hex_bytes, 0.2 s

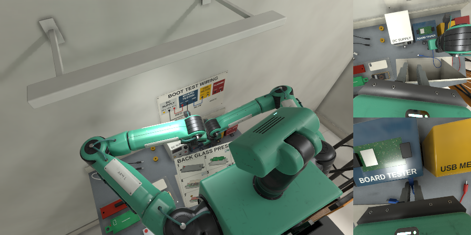R 142 1066 655, -2 100 7, 90 -1 44, 11. L 31 826 528, -3 96 27, 100 0 10, 26. Base. Camera 1108, -4 77 64, 100 5 0

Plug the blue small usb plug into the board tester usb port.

8098087EC800800800FFF803803802800800800C48800800800
